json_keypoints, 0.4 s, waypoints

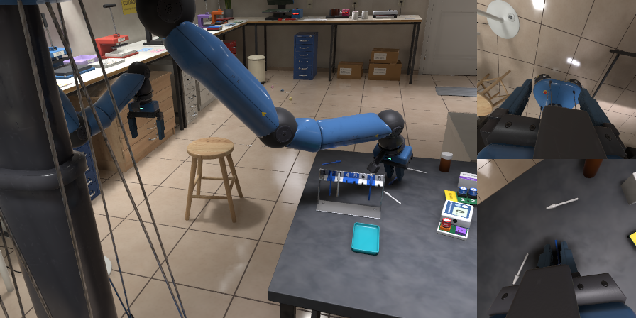R 452 -741 22, 44 -23 -87, -47 -88 0, 20. L 523 96 82, 0 0 -100, 0 -100 0, 94. Base. Camera -682 -539 581, 88 22 -42, 23 -97 -4
{"right": {"points": [399.7, -713.7, 126.6, 461.6, -723.7, 22.3, 443.0, -758.6, 22.2]}, "left": {"points": [523.0, 95.9, 202.4, 523.0, 38.9, 82.4, 522.9, 152.9, 82.5]}, "base": [0.0, 0.0, 0.000]}

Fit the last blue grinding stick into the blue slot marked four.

{"right": {"points": [400.0, -714.0, 120.3, 457.3, -732.7, 16.0, 447.9, -750.4, 16.0]}, "left": {"points": [522.8, 96.2, 202.7, 522.8, 39.2, 82.7, 522.7, 153.2, 82.7]}, "base": [-0.1, 0.0, 0.000]}
